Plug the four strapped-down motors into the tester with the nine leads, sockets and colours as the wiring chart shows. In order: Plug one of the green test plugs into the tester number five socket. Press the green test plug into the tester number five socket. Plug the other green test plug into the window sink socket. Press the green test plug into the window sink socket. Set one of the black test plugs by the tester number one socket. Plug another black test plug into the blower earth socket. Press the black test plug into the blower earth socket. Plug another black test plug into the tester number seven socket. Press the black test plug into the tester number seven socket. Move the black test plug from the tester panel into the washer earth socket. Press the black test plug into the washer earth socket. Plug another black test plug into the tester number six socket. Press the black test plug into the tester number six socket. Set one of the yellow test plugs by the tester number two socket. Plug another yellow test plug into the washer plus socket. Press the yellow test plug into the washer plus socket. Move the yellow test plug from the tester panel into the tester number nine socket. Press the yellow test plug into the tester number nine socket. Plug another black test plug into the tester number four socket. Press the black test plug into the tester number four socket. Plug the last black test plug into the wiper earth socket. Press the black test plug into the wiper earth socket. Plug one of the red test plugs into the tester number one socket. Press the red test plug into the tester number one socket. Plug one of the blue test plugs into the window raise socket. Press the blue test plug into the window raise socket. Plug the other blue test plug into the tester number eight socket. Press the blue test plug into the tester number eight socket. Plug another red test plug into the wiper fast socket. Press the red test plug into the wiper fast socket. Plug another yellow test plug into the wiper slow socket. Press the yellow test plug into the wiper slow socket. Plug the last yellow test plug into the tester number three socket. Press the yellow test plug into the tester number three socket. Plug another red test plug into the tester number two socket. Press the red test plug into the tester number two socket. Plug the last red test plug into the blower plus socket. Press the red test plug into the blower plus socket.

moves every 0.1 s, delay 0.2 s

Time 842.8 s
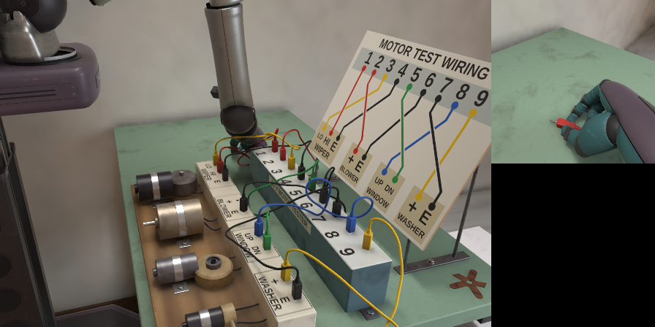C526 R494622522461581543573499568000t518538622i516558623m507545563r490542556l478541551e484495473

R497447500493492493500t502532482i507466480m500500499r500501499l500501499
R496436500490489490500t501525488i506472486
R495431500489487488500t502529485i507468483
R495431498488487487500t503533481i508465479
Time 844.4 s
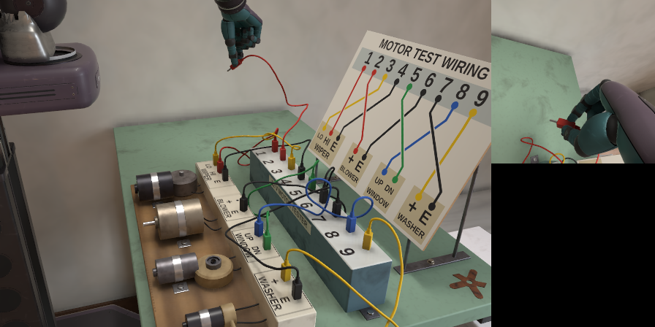C526 R495553494509600498528499596000t518538622i516558624m507545562r490543556l478542550e426437468

R500503434496486483500
R499513434497487483500t501529485i506469482
R496524437498487483500t500521490i505475488m500501499r499501499l500500499
R495533441499487482500t499514495i503482493e538516471
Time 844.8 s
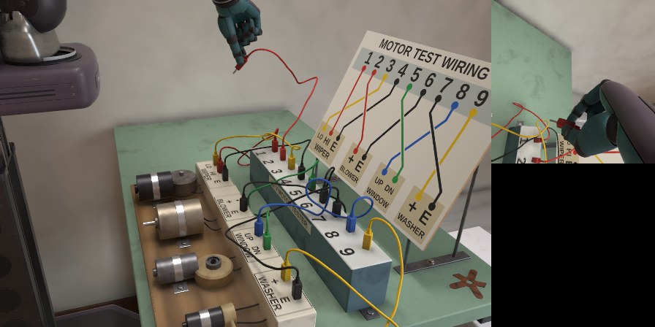C526 R497551472530595497512500599000t518538622i516558624m507545562r490543556l478542550e426437463

R493541445500486482500t499513495i503483493
R493546448500486481500l500500501
R493550453501486481500
R494554458501487482500
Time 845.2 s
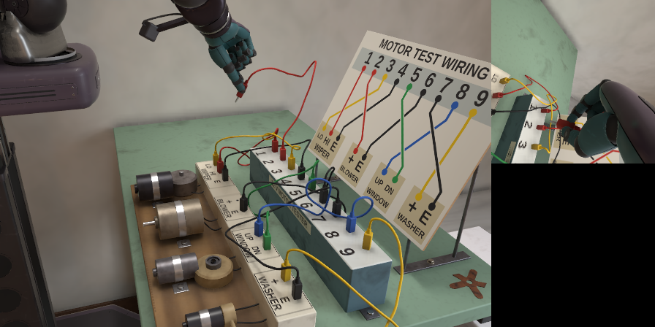C526 R497562452549587503496499600000t517536623i517558624m507546561r489543555l478542550e441444452

R495558468502487482500
R496560477502487483500t502516494i502484493m500499501r500500501
R496557486503489485500
R497550491503490487500
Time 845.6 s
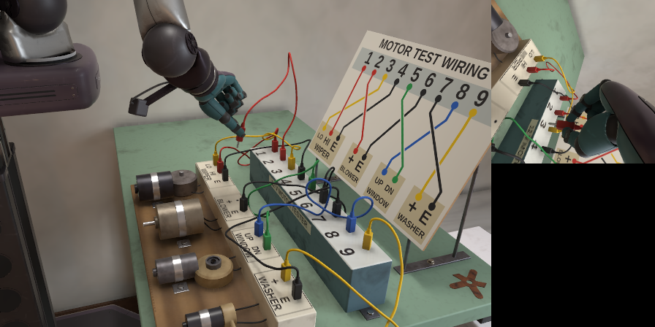C526 R496580439565575513480500598000t516536623i517558624m507546561r489544555l477542550e458461433

R498539495502494491500
R498530498
R498518500
hold
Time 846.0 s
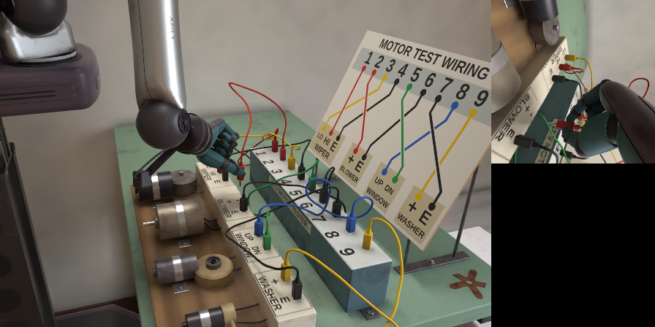C526 R496597436573565523470500595000t516536623i518558624m507545562r489543556l477542551e465477422

hold
Rt503516494i501485494l501500500
hold
hold
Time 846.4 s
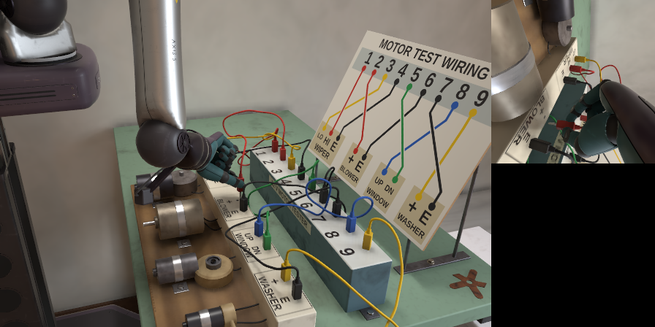C526 R496600436573564523470500595000t516536623i518558624m507545562r489543556l477542551e466479421

hold
hold
hold
R496502499504499497500
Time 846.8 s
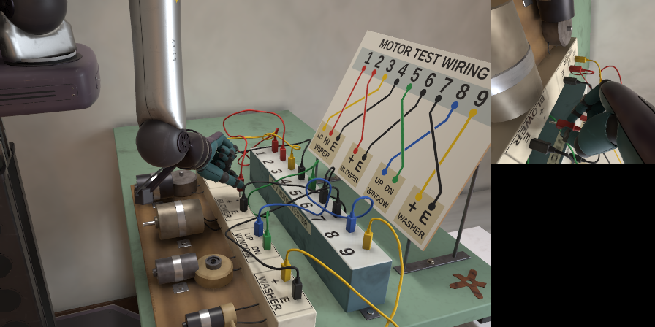C526 R496600436573564523470500595000t517536623i516558624m507545562r489543556l478542551e466479421

R493505499507499494500
R493506499506500494500
R496505499
R498505500
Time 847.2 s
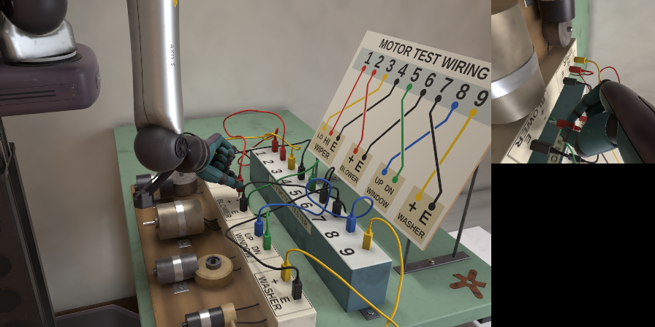C526 R494601436575561527469497595000t517536623i516558624m507545562r489543556l478542551e466483416

R499506500
hold
hold
hold
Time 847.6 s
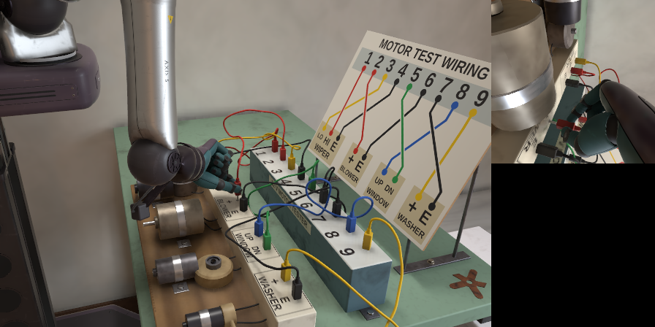C526 R494603436576558527469496595000t517536623i516558624m507545562r489543556l478542551e466485415

Rt502514495i502486495
Rt502512496i502488496
R499500500t502510496i502490496
R499501499t502512496i502487495
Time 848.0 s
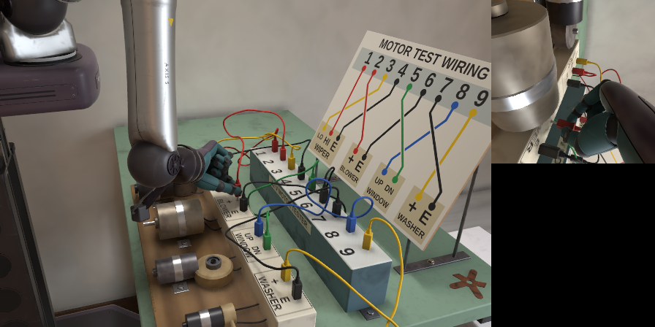C526 R494603436576558527469496595000t517537623i516558624m507545562r489543556l478542551e466486415

R499502499t502514495i503485494
Rt502516494i503484493
R499503500t502518493i503482493
R500503500t502520492i503480491
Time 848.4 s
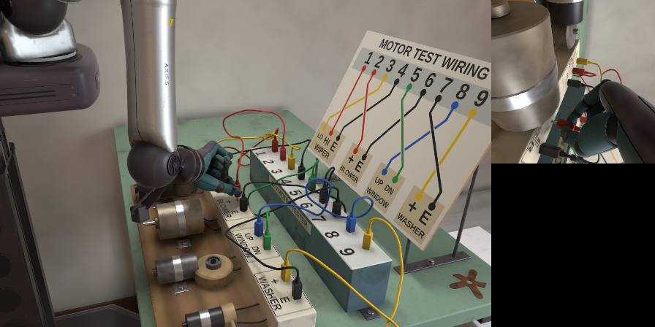C526 R494603436576558527469496595000t518537623i516558624m507545562r489543556l478542551e466486415

R500504500i504480491
R500504501t503521492i504479491
hold
hold
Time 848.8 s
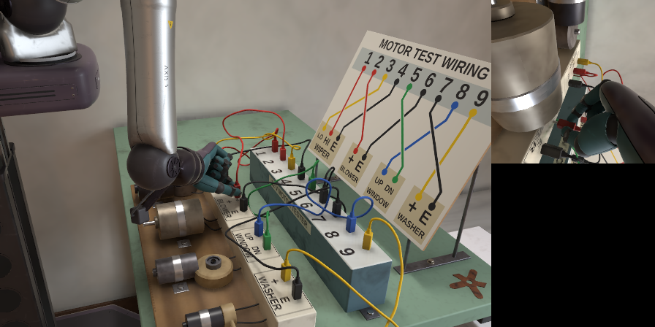C526 R494604436576558527469496595000t517537623i516558624m507545562r489543556l478542551e466487414

hold
Rt502515494i503484493
R500500500t501505498i501494498
Rt500499500i500501500
R500499500
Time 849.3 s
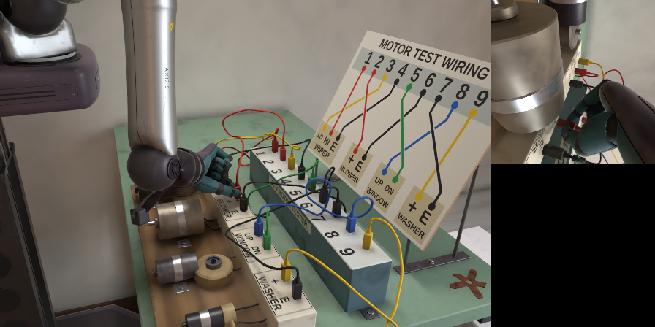C526 R494604436577558527469496595000t517537623i516558624m507545562r489543556l478542551e466487414

R500495501
R501489502
R501486502i500498500
R501486502
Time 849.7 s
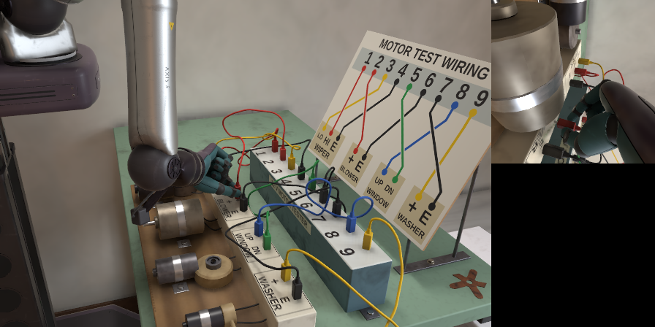C526 R494604436576559527469496595002t517536623i516561625m507545562r489543556l478542551e466486415

R500491501t500502499
Rt500500499m500500501e497496499
Rt499497501i500501500m500500502r500500503l500499501
Rt498496501m500499507r500498506l500498503
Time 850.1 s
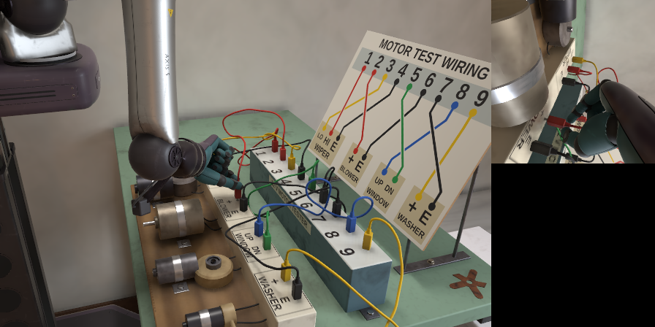C526 R495600436576559527469496595000t517537623i516559625m507545562r489543556l478542551e465482416

Rt498496502i500502501m500499505r500497507l500498505
Rm499499507r500499504l501499503
Rm499500505r500500502l501499505
Rm500500505r500500502
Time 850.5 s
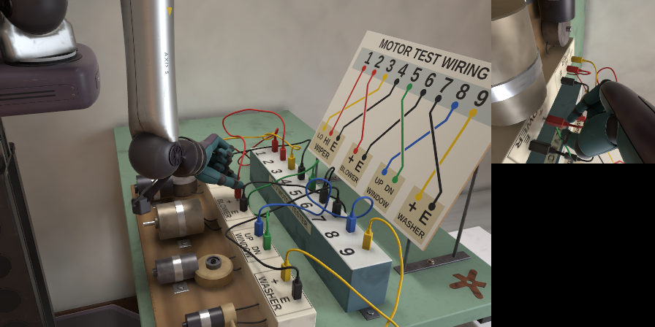C526 R495600436576559527469496595005t516533624i516561625m507544568r490541562l478540554e465482416

Rm500500502l501499504
Rt499506500i500494500m500500502r500499503
hold
Rt500506500i501494500
